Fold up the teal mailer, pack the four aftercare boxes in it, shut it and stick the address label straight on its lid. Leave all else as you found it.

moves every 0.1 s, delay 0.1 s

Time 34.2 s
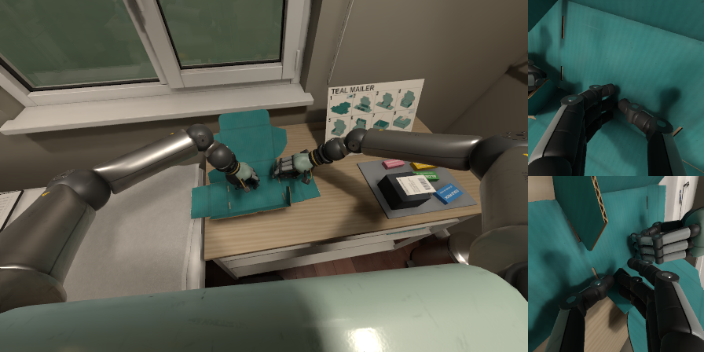C556 R515655357426567504433426503005t500488645i523527651m500511647r477510647e614568305 L486661351533593516416537460005t500513645i523490647m500489647r477490647e402588297 E495555

Ri500487496
Ri500493498
Lt500509504
hold
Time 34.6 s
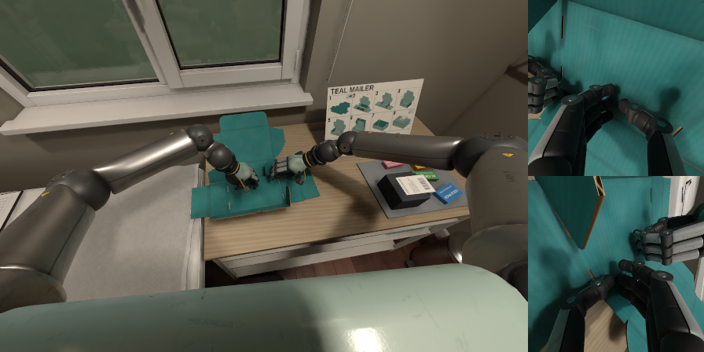C556 R512658358426567504433426503005t500488645i523512647m500511647r477510647e611570306 L486662350533593516416537460005t500513645i523490647m500489647r477490647e402588297 E495555

R500500500i500499500
hold
Rr500501500 Lt500508503
hold
R501501500
hold
Lt500507504
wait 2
R503494486500497500500t500496500i500504500m500503500r500504501
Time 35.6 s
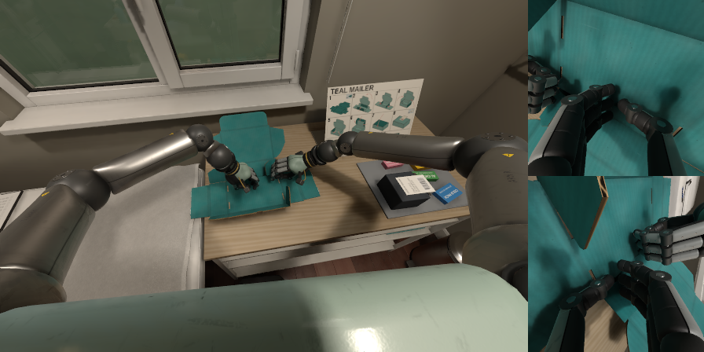C556 R513659358426567504433426503005t500488645i523511647m500511647r477511646e611571306 L486662350533593516416537460004t500512644i523490647m500489647r477490647e402588297 E495555

R506486473500494500500t500492500i500507500m500507500r500509500
R511476467500491500500t500490500i500510500m500510500r500514500
R517468470499490500500t500489500i500510500m500510500r500516500
R526463484499492500500r500507500
